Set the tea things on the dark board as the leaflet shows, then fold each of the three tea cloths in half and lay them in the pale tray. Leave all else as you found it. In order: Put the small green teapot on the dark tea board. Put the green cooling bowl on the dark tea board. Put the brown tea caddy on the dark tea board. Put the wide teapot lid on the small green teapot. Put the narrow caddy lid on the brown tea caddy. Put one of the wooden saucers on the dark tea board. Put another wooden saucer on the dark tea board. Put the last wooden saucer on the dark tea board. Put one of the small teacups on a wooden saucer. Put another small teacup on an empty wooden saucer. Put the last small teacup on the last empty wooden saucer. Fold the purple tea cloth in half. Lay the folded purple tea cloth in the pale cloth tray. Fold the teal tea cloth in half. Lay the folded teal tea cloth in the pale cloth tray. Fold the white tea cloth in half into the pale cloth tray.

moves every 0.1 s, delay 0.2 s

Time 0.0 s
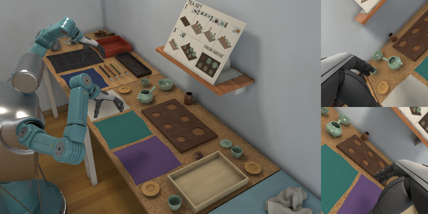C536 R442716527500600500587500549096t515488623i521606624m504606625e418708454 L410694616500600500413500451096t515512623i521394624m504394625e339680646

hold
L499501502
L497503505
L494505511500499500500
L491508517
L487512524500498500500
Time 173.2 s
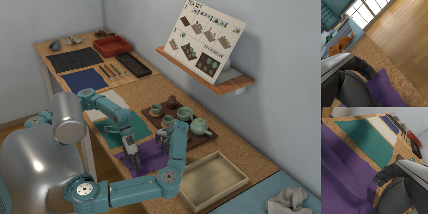C536 R507769527499600501446499584080t515500624i521595625m504594625e512731438 L470769500501600498447502585075t515499625i521409625m504409625e408731573

R507501491t500507500i500492500m500493500 L506500490500501500500t500490500i500511500m500507500
R507500491t500510500i500495500m500495500 L505500491t500491500i500504500m500511500
R507500491499501500500t500510500i500493500m500493500 L504500492500501500500t500492500i500505500m500505500
R507500491t500510500i500495500 L503500494t500498500i500505500m500505500
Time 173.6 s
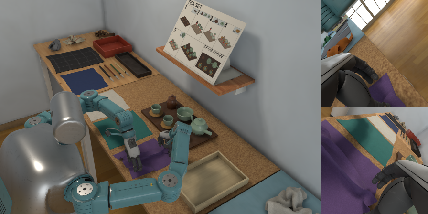C536 R509769523500600501447499585070t515504625i521589625m504588626e513732435 L472768496501600498447502585053t515487625i521421626m504418626e412730569

R507500492t500509500i500493500m500493500 L502500497t500497500m500504500
R506500493t500502500m500495500 Lt500496499i500503499m500503499
R505500493t500503500i500495500m500495500 Lt501487497i500508498m500505498
R504500495t500503500i500495500m500495500 Lt500497500i500502500m500501500
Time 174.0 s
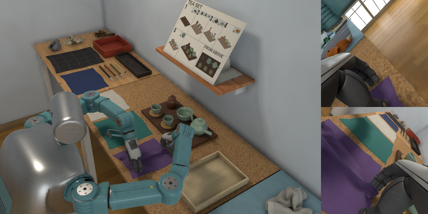C536 R513769519500600501448499585048t515517625i521580625m504580626e513732432 L473768493501600498448502586039t515481625i521427626m504426626e414730568

R503500497i500495500m500495500e500496497 Lt500502501i500498501
Ri500498500m500498500
Rt501511498i500493499m500496499
Rt500504499i500497499m500498499
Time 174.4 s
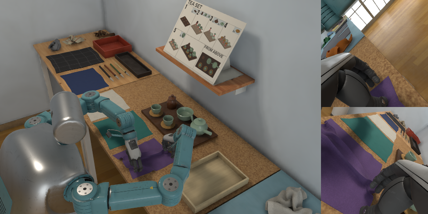C536 R514768517500600501448499585040t515520625i521574625m504574626e513732430 L473768493501600498448502586034t515477624i521429625m504428625e414730567

Rt500499500i500499500m500499500
hold
L500501499
R500502500i500501500 L500502499
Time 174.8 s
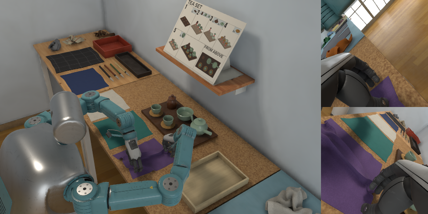C536 R514768517500600501448499585033t515524624i521571625m504572625e513731430 L473768493501600498448502586036t515478625i521428626m504427625e414730567

R500504499 L500504499
R500507499 L501506499
R500508499 L501508499501500500500
R501509499 L501509499
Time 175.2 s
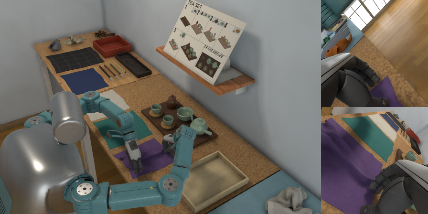C536 R514769517500600501448499585036t515522624i521573625m504572625e513732430 L473770493501600498448502586036t515478625i521428626m504427625e414731567

R501507499 L500507499
R501505499 L500505499t500501500
R500503500 L500503500
hold
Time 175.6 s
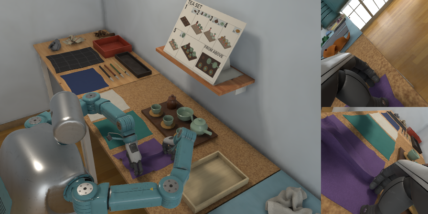C536 R514773517500600501448499585036t515521624i521573625m504572625e513733429 L473773492501600499448501586036t515478625i521428626m504427625e415732567

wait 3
R500501500 L500501500
R500503500 L500503500
R500504500 L500504500
R500504500 L501504500
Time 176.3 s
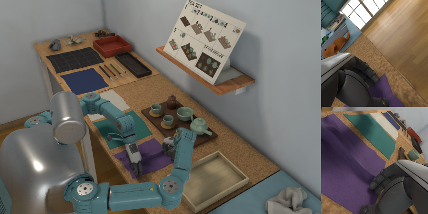C536 R514773517500600501448499585036t515521624i521573625m504572625e513734429 L473773492501600499448501586036t515479625i521428626m504427625e414733567

R500504499 L500504500
R500504499 L500505500
hold
R500504500 L500504500
